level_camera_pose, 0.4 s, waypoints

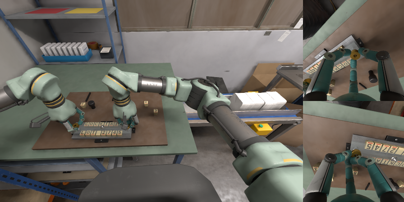R -105 461 311, 1 100 0, -94 1 33, 9, tips 0 -13 147, -10 2 137, -9 -12 142. L -345 462 303, 0 100 0, -100 0 9, 24, tips 0 23 146, 13 -8 146, -19 -11 146. Base. Head -3 45. Camera 1432, 0 71 71, 100 0 0
R474615328501600500406501533009t500500500i500500500m500500500 L414615326500600500400500509024t500500500i500500500m500500500 B500500500 E500500

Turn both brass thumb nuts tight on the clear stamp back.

R473616328500600500405500533023t500527483i491487489m530499482 L413615326500600500451500587008t500499499i497504498m504501499
